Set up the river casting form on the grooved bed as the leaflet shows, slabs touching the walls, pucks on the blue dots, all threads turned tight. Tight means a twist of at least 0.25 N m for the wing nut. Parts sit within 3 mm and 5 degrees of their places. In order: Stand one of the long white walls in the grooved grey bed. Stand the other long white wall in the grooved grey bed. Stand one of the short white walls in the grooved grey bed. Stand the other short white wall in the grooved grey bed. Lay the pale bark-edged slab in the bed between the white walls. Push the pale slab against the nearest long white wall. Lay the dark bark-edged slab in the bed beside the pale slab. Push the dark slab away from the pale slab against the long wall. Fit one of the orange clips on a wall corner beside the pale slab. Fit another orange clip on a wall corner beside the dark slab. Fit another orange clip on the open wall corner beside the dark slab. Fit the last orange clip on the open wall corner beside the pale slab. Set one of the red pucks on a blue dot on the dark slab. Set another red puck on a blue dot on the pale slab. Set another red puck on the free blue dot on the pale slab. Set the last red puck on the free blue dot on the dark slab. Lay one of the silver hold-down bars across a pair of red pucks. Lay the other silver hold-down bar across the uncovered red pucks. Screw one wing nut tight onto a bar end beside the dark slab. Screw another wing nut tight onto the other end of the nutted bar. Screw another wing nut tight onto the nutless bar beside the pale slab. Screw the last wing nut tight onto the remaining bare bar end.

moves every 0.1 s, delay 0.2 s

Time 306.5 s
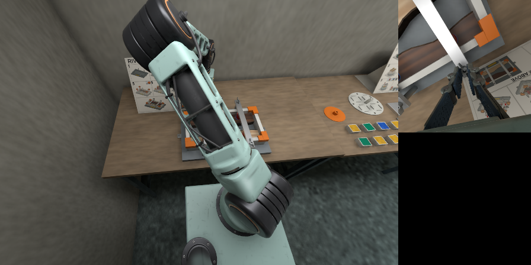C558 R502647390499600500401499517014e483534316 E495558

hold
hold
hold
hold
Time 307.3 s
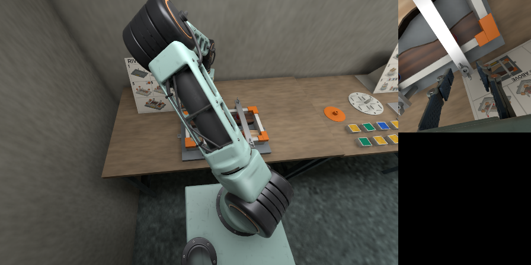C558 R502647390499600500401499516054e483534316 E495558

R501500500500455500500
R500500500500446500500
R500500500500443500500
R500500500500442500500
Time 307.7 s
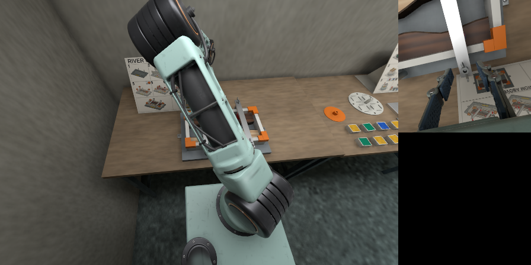C558 R502647390500600500406500465054e488530317 E495558

R500500500500440501500
R500499500500440501500
R500500499500442500500
R499500500500442500500e514495502
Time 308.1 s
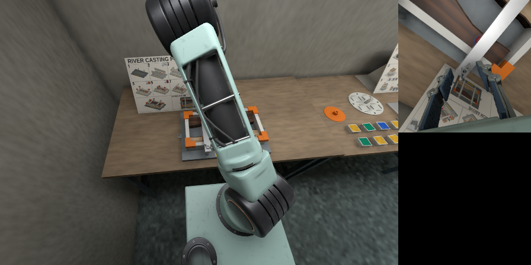C558 R502647390500600500467500405054e497526319 E495558

R499500500500442500500
R500499500500441501500
R501500500500441501500
R500500500500441500500
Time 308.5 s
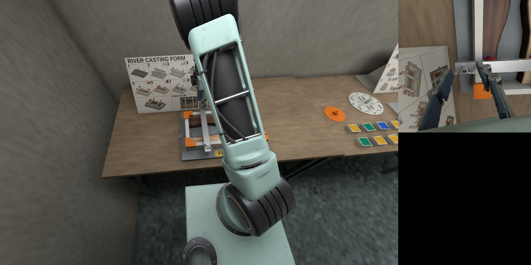C558 R502647390500600500542500409054e502524319 E495558

R499500500500442500500
R500500500500442500500
R501500500500440500500
R500500500499442500500
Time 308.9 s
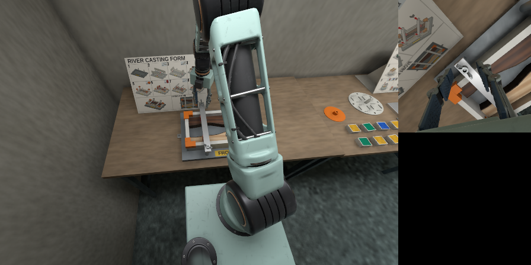C558 R502647390500600501597500474054e510523321 E495558

R499500500499441500500
R500500500500441500500
R500500500500441501500
R500500500500442501500
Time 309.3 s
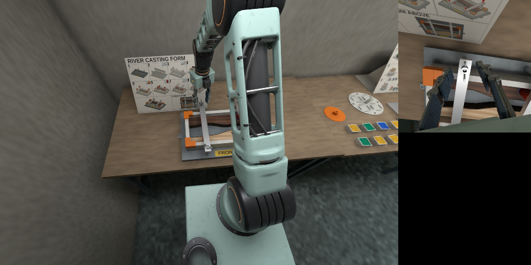C558 R502647390500600500581500559054e518522323 E495558

R500501500500442500500
R500501499500441500500
R500500500500443500500
R500499500500441500500
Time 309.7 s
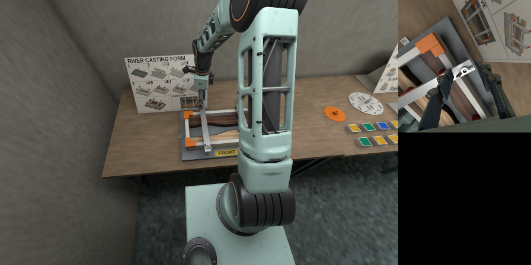C558 R502647390500600500494500600054e528523325 E495558

R500500500500441500500
R500500500500443500500e515505504
R500500500499452500500
R500500500499462501500
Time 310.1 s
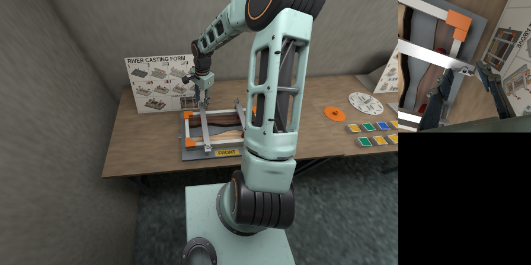C558 R502647390500600501426500567054e534525327 E495558

R500501500500479501500
hold
hold
hold
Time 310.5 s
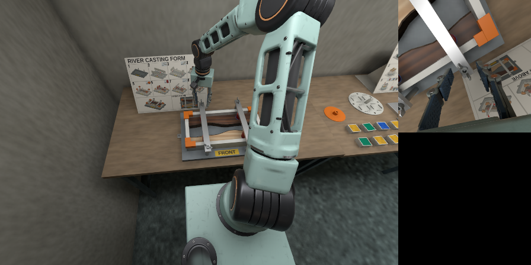C558 R502647390500600500401500517054e539527328 E495558

R500500500500500500460
R500499500500500500460
R500499500500500500460
R500500500500500500460
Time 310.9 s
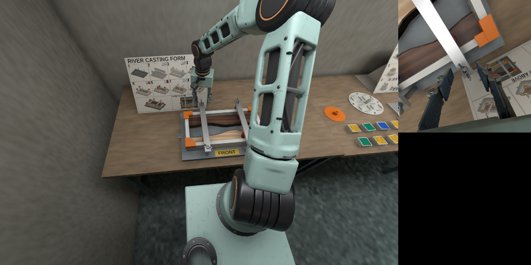C558 R502647390500600500401500517047e539527328 E495558

R500500500500500500471
hold
hold
hold
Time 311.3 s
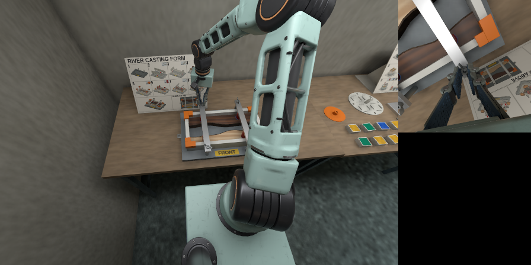C558 R502647390500600500401500517014e539526328 E495558

R500500500500503500500
R500500500500515500500
R500500500500530500500
R500500500500544500500
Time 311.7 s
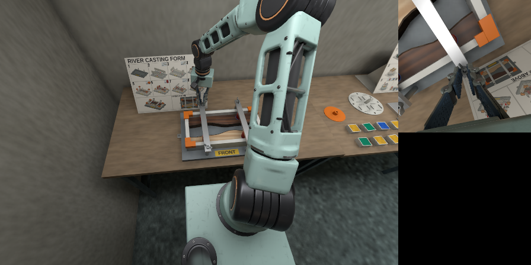C558 R502647390500600500402500521014e538526328 E495558

R500500500500554499500
R500501500500558499500
R500501500500559500500
R500501500500559500500
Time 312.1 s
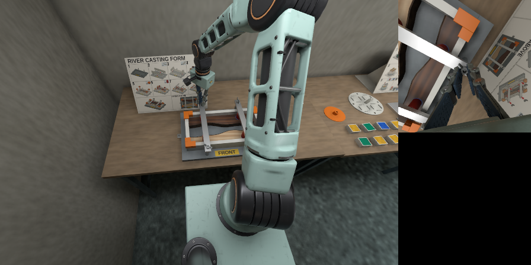C558 R502647390500600500438500578014e531524326 E495558

R500501500500559499500
R500501500500558499500
R500501500500559500500
R500500499500559500500
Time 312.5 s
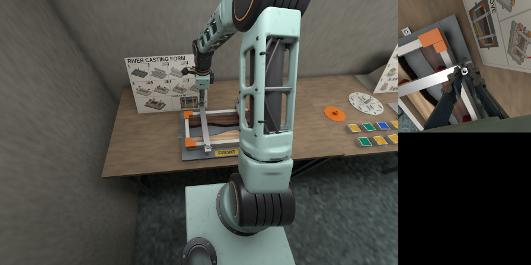C558 R502647390500600501522499598014e523523324 E495558

R500500499500559500500
R500500499499559500500
R500501499499559500500
R500501499499560500500
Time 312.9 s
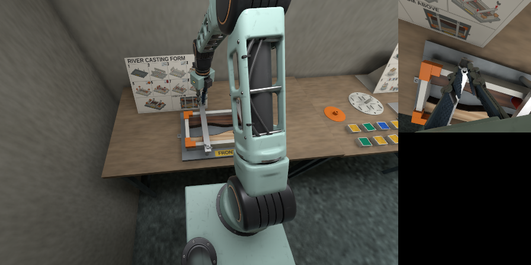C558 R502647390500600501589500546014e516522322 E495558

R500501499500559499500
R500501499500559499500
R500501499500559500500
R500501499499559500500
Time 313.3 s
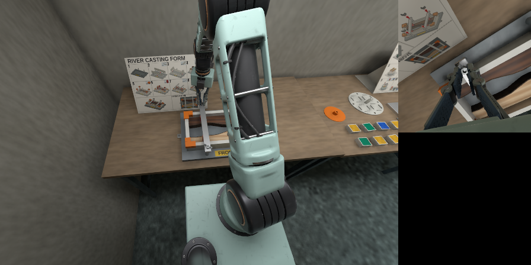C558 R502647390500600501591501459014e508523321 E495558

R499501499499558500500
R499501499500558500500
R499501499500558499500
R499501499500558499500
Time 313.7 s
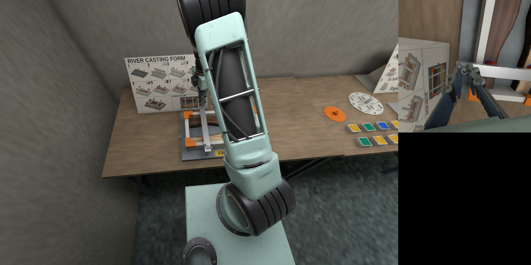C558 R502647390499600500526500403014e500525319 E495558

R499501500500558500500e477509496
R499501500500559500500
R499501500500559500500
R499501500500558500500
